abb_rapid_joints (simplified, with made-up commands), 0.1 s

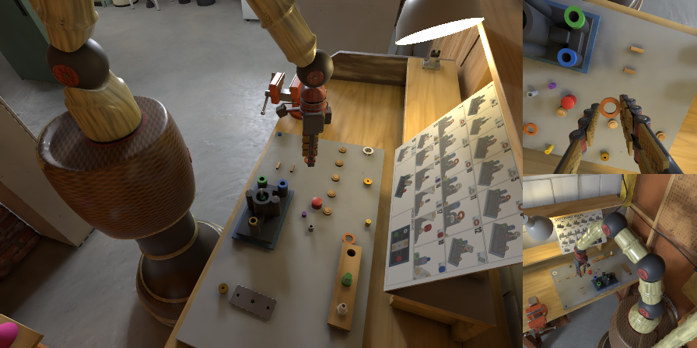R joints 25 21 39 87 0 33 -3, 545 -233 911, 1 0 -100, 37 93 0, 33. Torso joints 294. Base. Camera 244 -775 1522, 17 65 -74, 94 -34 -8
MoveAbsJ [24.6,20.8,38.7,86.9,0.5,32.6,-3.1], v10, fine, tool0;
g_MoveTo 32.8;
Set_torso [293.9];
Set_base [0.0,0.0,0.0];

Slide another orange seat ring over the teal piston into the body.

MoveAbsJ [28.2,15.7,39.4,91.9,-0.4,32.9,-1.5], v300, fine, tool0;
g_MoveTo 28.2;
Set_base [0.1,-0.1,0.0];
